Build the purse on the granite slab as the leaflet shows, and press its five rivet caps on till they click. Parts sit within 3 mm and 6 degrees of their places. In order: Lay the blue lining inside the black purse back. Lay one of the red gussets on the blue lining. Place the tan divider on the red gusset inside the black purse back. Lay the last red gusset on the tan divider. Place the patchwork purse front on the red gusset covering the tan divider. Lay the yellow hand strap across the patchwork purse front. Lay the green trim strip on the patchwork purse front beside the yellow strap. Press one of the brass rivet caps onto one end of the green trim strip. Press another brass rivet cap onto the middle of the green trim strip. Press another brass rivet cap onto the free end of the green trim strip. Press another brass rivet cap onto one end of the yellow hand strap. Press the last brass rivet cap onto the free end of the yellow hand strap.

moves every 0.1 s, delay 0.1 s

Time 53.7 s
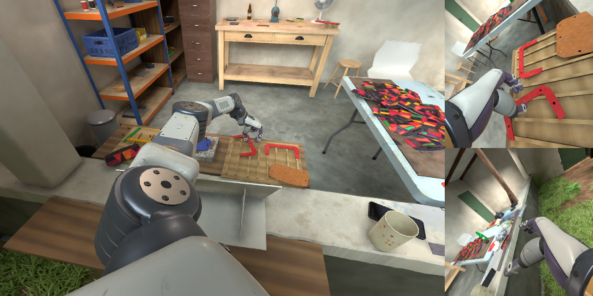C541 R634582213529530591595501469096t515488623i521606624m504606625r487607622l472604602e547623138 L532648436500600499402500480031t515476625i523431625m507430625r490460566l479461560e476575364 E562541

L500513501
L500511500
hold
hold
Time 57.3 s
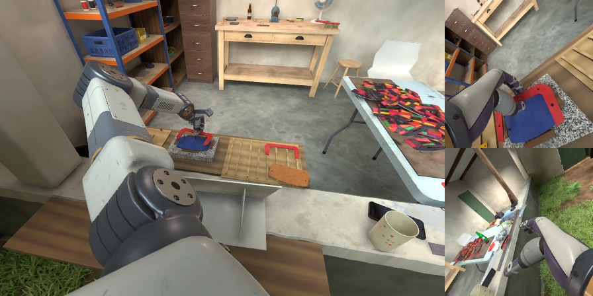C541 R634582213529530591595501469096t515488623i521606624m504606625r487607622l472604602e547623138 L468639441500600500478500402017t515470624i523439626m507437624r490458556l478458551e433547355 E562541

L495501501500497500500e498502499
L499500500e498501499
hold
hold
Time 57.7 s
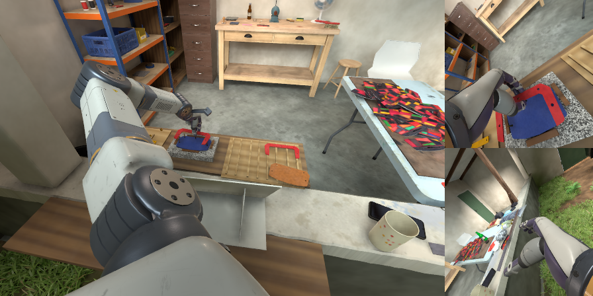C541 R634582213529530591595501469096t515488623i521606624m504606625r487607622l472604602e547623138 L466639441500600500482500402017t515470624i523439626m507437624r490458556l478458551e432547354 E562541

hold
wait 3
L500503501500498499500
L500506501500495497500
L499508501500494497500
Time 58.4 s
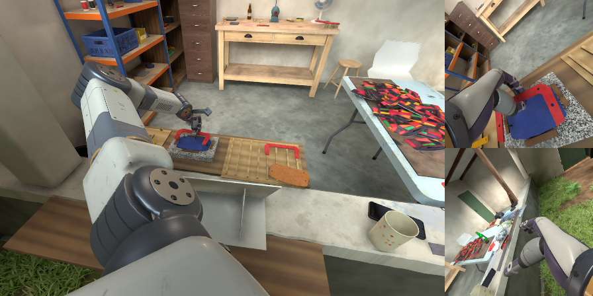C541 R634582213529530591595501469096t515488623i521606624m504606625r487607622l472604602e547623138 L467640441501600500484500401017t515470624i523439626m507437624r490458556l478458551e432547354 E562541

L499508501500494497500
L499508501
L500508501
L500508500
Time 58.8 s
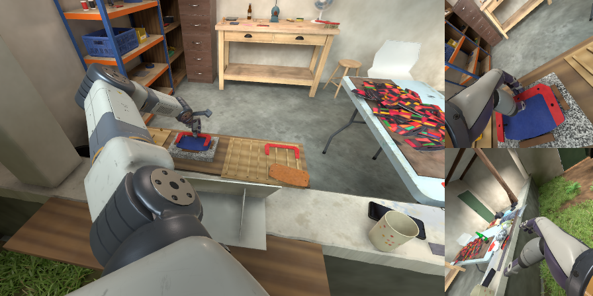C541 R634582213529530591595501469096t515488623i521606624m504606625r487607622l472604602e547623138 L466643441505600500490501401017t515470624i523439626m507437624r490458556l478458551e433549355 E562541

L500508500i500506498m499501500r500499500
L500506500
L500504500
L500503500
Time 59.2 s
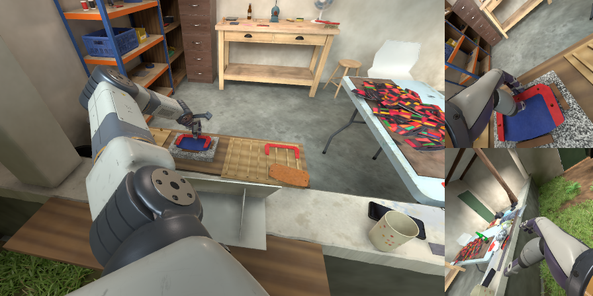C541 R634582213529530591595501469096t515488623i521606624m504606625r487607622l472604602e547623138 L466646441505600500490501401017t515470624i524440625m506437625r490457556l478458551e434550356 E562541

hold
L500501500
hold
hold
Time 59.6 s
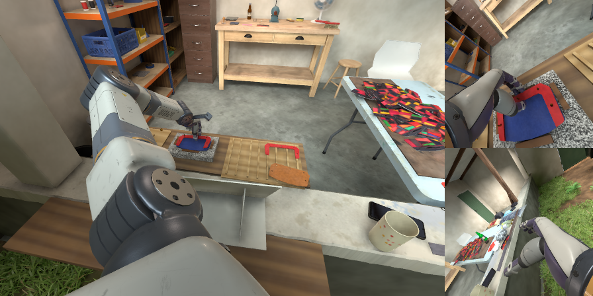C541 R634582213529530591595501469096t515488623i521606624m504606625r487607622l472604602e547623138 L466647441505600500490501401017t515470624i524440625m506437625r490457556l478458551e435550356 E562541

Lt501496499i499503499m500501500
Lt500501500i500501500m500501500
Lt500502500i500498500m500498500
Lt500503500i500497500m500496500
hold
Li500497500m500499500
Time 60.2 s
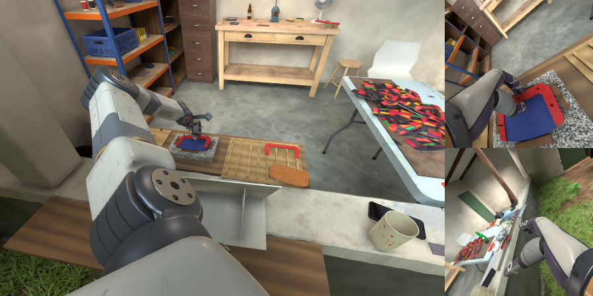C541 R634582213529530591595501469096t515488623i521606624m504606625r487607622l472604602e547623138 L466647441505600500490501401021t515472624i524438625m506435625r490457556l478458551e435550356 E562541

Li500496500r500500503l500501501
Li500497500m501500500r500502506l501502505
Lr500502504l500502504
Lm500499500r500502506l501502506
